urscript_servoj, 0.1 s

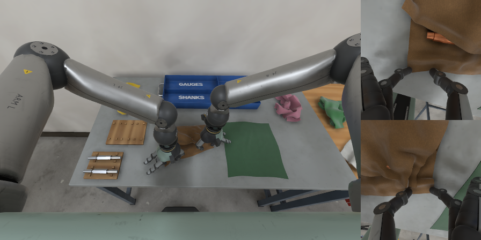R joints 97 24 -127 110 -56 -4 -120, 443 -126 18, -1 1 -100, 37 -93 -1, 36, tips 0 -28 145, 23 101 131, 0 26 146, -23 101 130. L joints 92 14 -119 116 -62 -11 -62, 373 42 18, 0 -1 -100, 34 -94 1, 36, tips 0 28 145, 23 -103 129, 0 -26 146, -23 -101 130. Torso joints 810. Base. Head 0 54. Camera 128 0 666, 58 0 -81, 0 -100 0
servoj([1.7007, 0.4248, -2.2097, 1.9221, -0.9758, -0.0715, -2.0879]) # right
rq_move(182) # right
set_thumb([0.000, -0.028, 0.145]) # right
set_index([0.023, 0.101, 0.131]) # right
set_middle([0.000, 0.026, 0.146]) # right
set_ring([-0.023, 0.101, 0.130]) # right
servoj([1.6028, 0.2427, -2.0824, 2.0191, -1.0828, -0.1870, -1.0754]) # left
rq_move(182) # left
set_thumb([0.000, 0.028, 0.145]) # left
set_index([0.023, -0.103, 0.129]) # left
set_middle([0.000, -0.026, 0.146]) # left
set_ring([-0.023, -0.101, 0.130]) # left
set_torso([0.810])
set_base([0.000, 0.000, 0.0000])
set_head([-0.0007, 0.9487])

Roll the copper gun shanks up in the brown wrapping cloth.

servoj([1.6947, 0.4213, -2.2110, 1.9140, -0.9719, -0.0713, -2.0919]) # right
rq_move(181) # right
set_index([0.023, 0.103, 0.129]) # right
set_middle([0.000, 0.026, 0.147]) # right
set_ring([-0.023, 0.103, 0.128]) # right
servoj([1.5962, 0.2436, -2.0872, 2.0117, -1.0771, -0.1901, -1.0839]) # left
set_thumb([0.000, 0.027, 0.145]) # left
set_index([0.023, -0.102, 0.130]) # left
set_middle([0.000, -0.026, 0.147]) # left
set_ring([-0.023, -0.103, 0.128]) # left
set_head([-0.0026, 0.9487])
